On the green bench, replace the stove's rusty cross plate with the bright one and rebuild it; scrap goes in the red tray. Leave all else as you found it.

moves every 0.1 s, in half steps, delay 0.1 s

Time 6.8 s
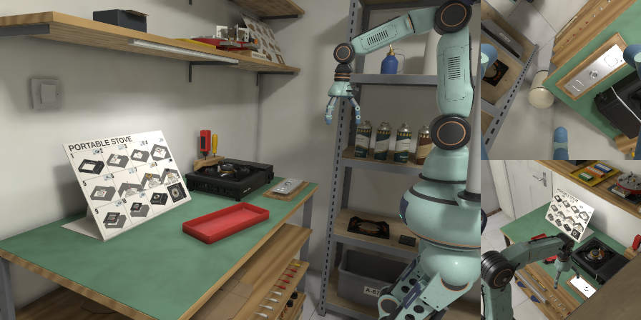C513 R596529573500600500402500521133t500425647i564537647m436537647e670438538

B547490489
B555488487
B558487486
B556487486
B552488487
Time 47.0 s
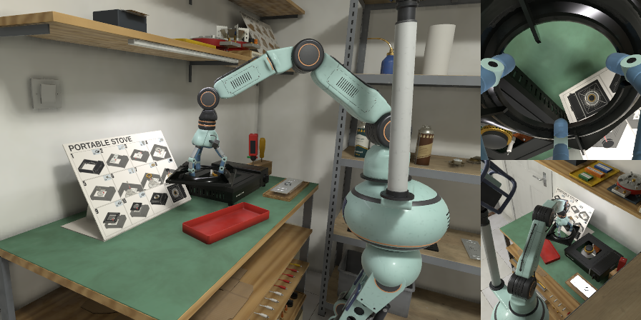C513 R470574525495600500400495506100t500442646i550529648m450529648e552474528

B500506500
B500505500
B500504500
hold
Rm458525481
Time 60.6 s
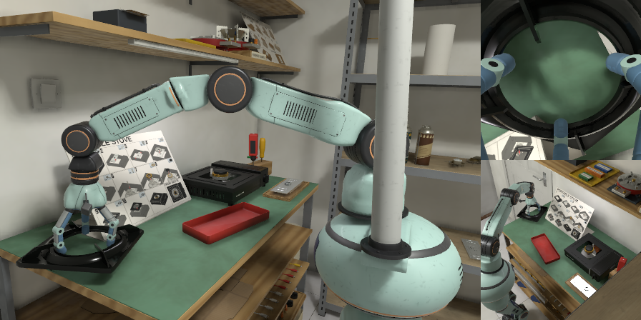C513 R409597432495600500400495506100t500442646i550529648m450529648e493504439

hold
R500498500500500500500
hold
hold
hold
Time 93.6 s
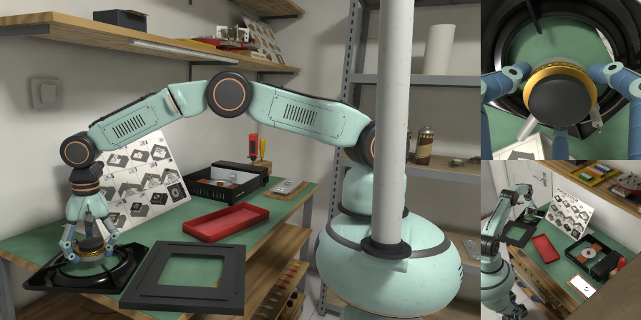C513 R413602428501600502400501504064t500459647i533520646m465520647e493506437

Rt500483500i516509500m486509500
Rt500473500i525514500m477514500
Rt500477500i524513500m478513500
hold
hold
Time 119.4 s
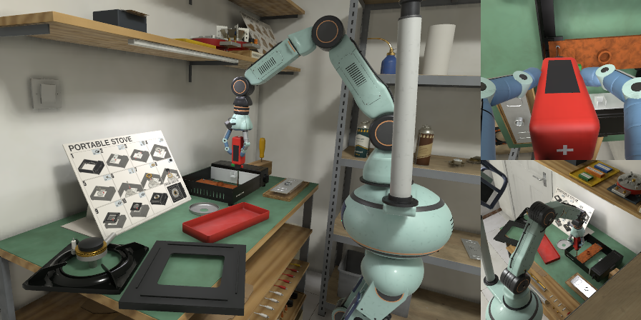C513 R499563563497600502451497587040t500471645i525515645m477513644e571455535

R500508500
hold
hold
hold
Rm528482483
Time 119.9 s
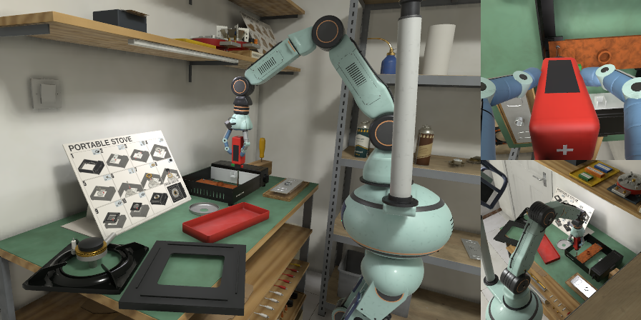C513 R499563563497600502451497587040t500471645i525515645m477513644e571455535

hold
R502508501
hold
hold
hold
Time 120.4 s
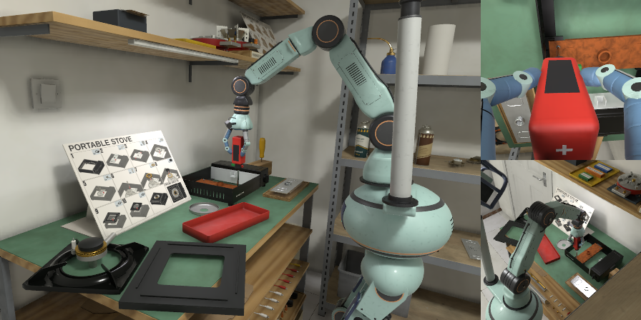C513 R500563563497600502451497587040t500470645i525515645m477513644e571455535

hold
hold
hold
hold
Rt501531484m527482484
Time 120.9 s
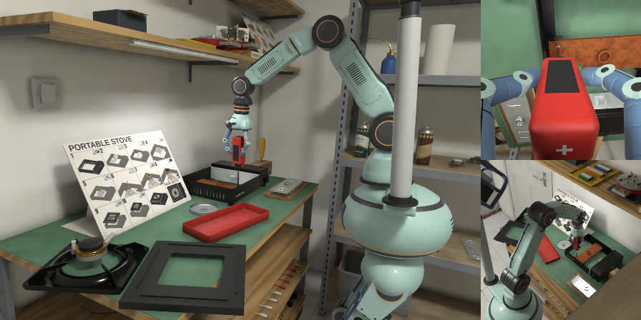C513 R500563563497600502451497587040t500470645i525515645m477513644e571455535

hold
hold
hold
hold
hold
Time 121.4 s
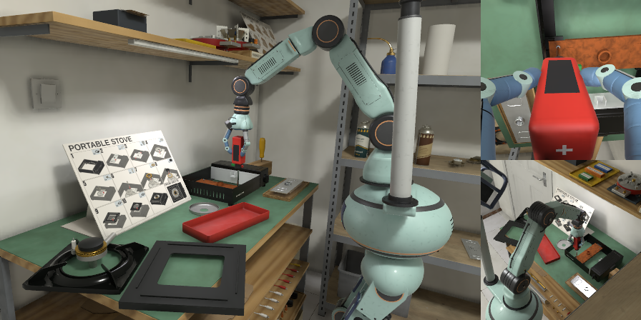C513 R500563563497600502451497587040t500470645i525515645m477513644e571455535

hold
R499500502
R499492502t501531484i466474473m526482484
R500486500
R499480502
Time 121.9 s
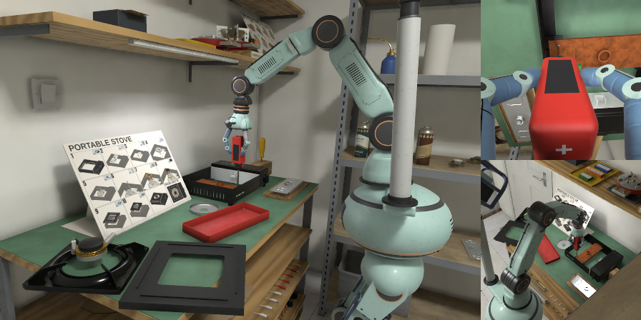C513 R499562563497600502451497587041t500470645i525515645m477513645e571455535

R488478510
R471478526
R448486549499502502500
R426494568501502503500
R415500579
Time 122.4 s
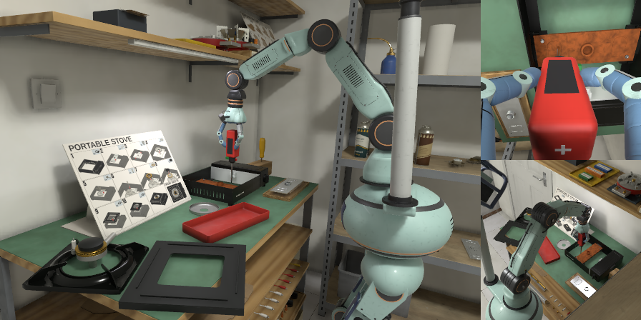C513 R491558571496600501452497588041t500470645i525515645m477513645e568457538

R412500581501500503500
R413500579500502504500
R418498576
R429498565
R448500549503500503500
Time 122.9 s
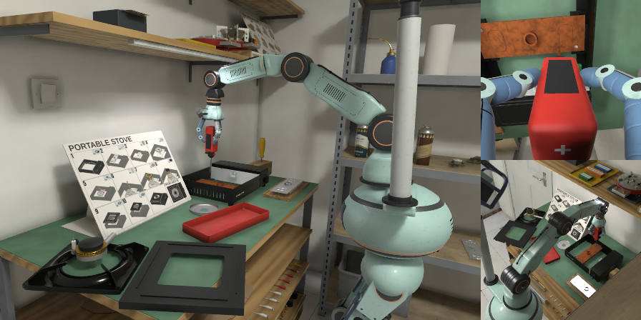C513 R467558594495600501452497588041t500470645i525515645m477513645e547488553

R471498527t501531484i466473473m526483485
hold
R498496499
hold
hold
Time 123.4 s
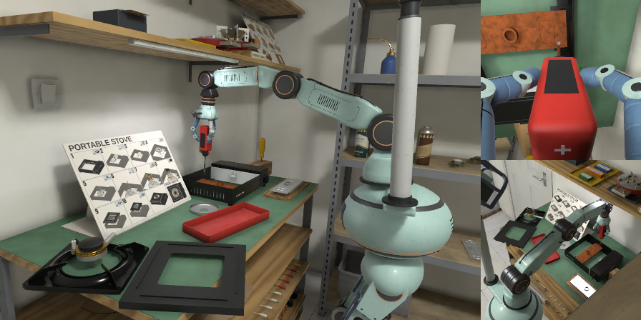C513 R463558597494600502452495588041t500470645i525514645m477513645e544497555

hold
R500508500
R500518500
R500520500
R500516500
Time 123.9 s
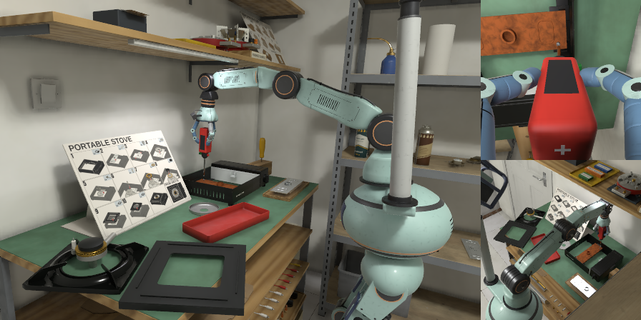C513 R463561598494600503452495588041t500470645i525514645m477513645e544497555

R500512500
R500510500t501532484i467472472
R500510500
R500510500
R500510500t501530485m525483485
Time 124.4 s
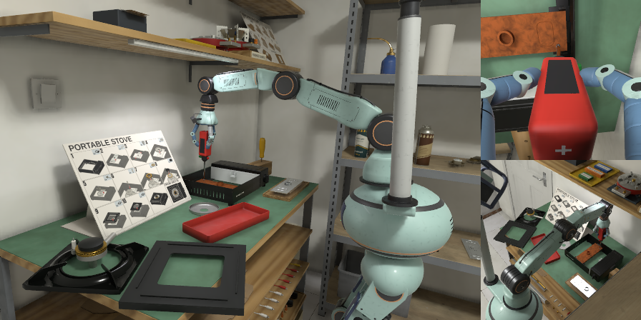C513 R463564598494600503452495588041t500470645i525514645m477513645e543498556

R500512500
hold
hold
hold
hold
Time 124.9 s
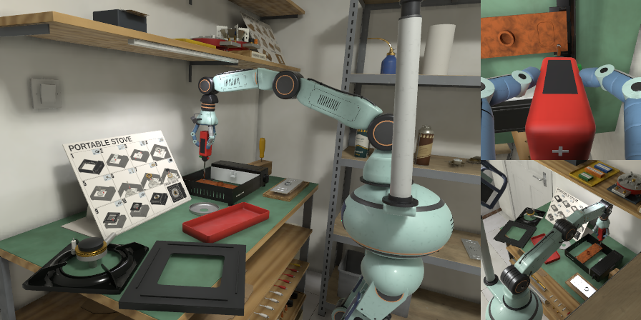C513 R463564597494600503452495588041t500469645i525514644m476512644e544497555

Rt501531485m525485486
hold
R497510501
R497508501
hold
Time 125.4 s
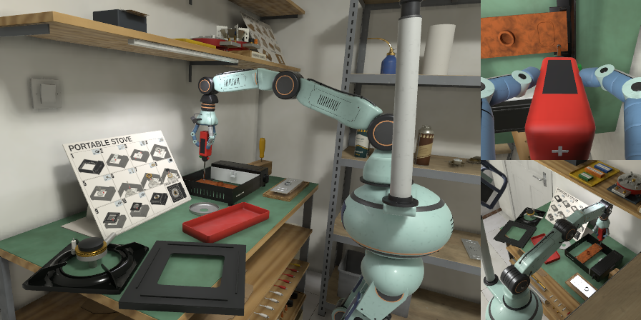C513 R463564597494600502452495588041t500469645i525514644m476512644e543498555

hold
R499506502
hold
R497506501
hold
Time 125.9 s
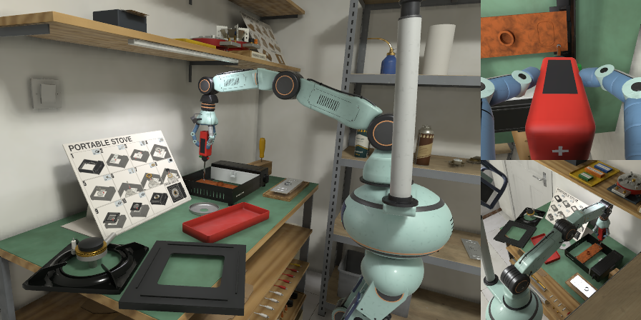C513 R463564598494600502452495588041t500469645i525514644m476512644e543498556

Rt501531484i468472473m525486486
hold
hold
R499504502
hold
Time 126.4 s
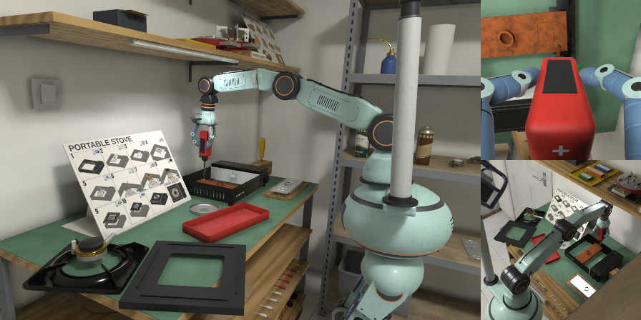C513 R463564598494600502452495588041t500469645i525513644m477512644e543498556

hold
hold
hold
hold
Rt501532484m524486487
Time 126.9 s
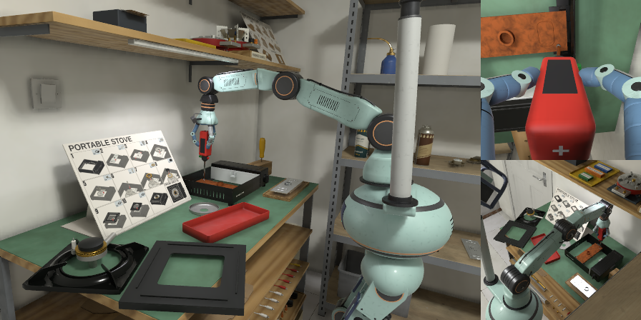C513 R463564598494600502452495588041t500469645i525513644m477512644e543498556

hold
Rt501531485i469472474
hold
hold
hold
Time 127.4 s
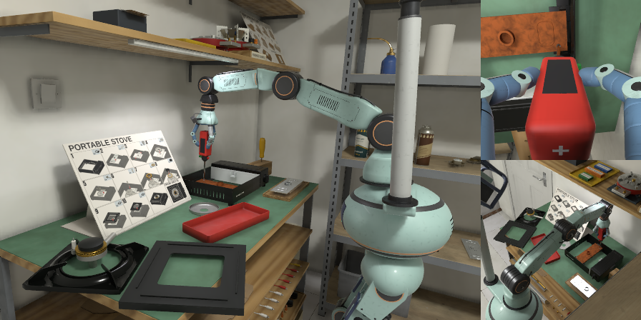C513 R463564598494600502452495588041t500469645i525513644m477512644e543498556

hold
hold
R498506499
R498508499
hold
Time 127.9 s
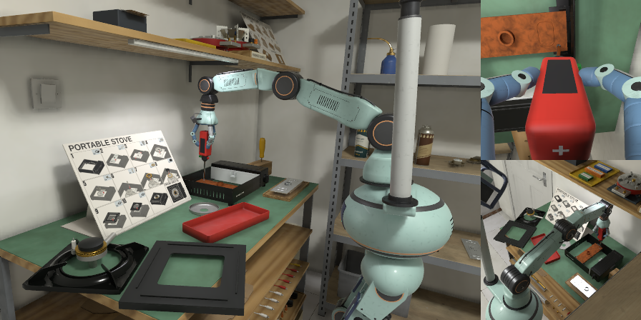C513 R463564598494600502452495588041t500469645i525513644m477512644e543498556

hold
R499510502
hold
Rt501532484i469471474m523486488
hold
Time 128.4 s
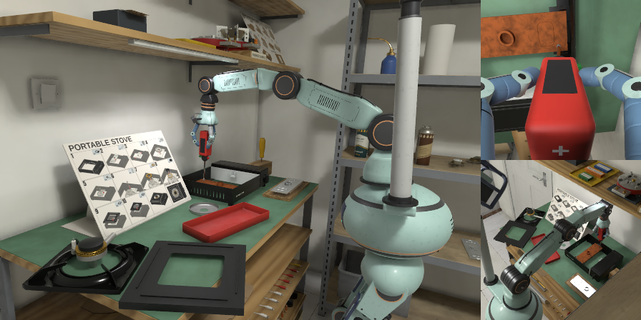C513 R463563598494600503452495588041t500469645i525513644m477512644e543498556

hold
Rt501532484i470472475
hold
hold
hold
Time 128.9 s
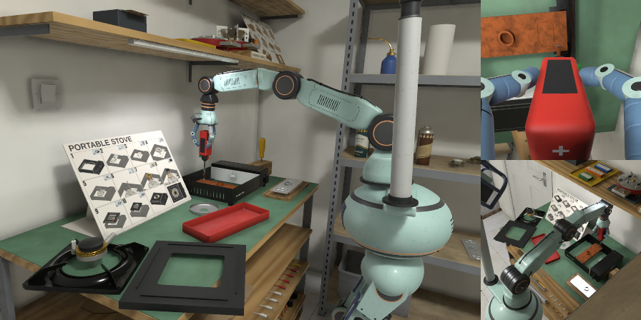C513 R463563598494600503452495588041t500469645i525513644m477512644e543498556

hold
hold
R497508501
hold
hold
